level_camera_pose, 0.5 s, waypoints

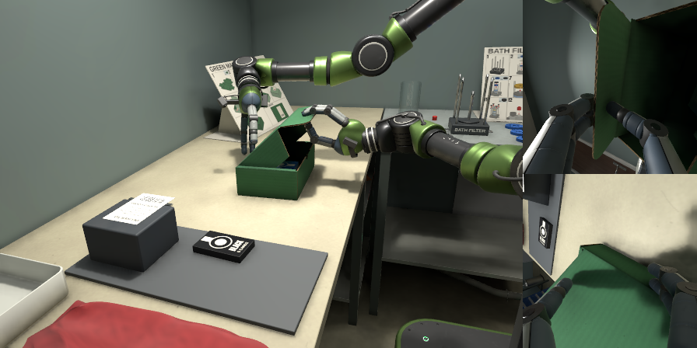R -40 288 939, -1 87 -49, -16 49 86, 107, tips 0 -62 145, 12 61 147, -12 63 146. L 101 219 909, -88 -40 27, -39 91 12, 0, tips 0 3 143, 12 -11 147, -12 -11 147. Base. Camera 393, -2 37 93, 100 4 0
R490572485499587451484549586107t500500500i500500500m500500500 L525555477412460527461591512000t500500500i500500500m500500500 B500500500

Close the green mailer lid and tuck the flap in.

R490572485499587450484549586105m500495501 L522562478417450526452587515000t500493498i500517493m500519491
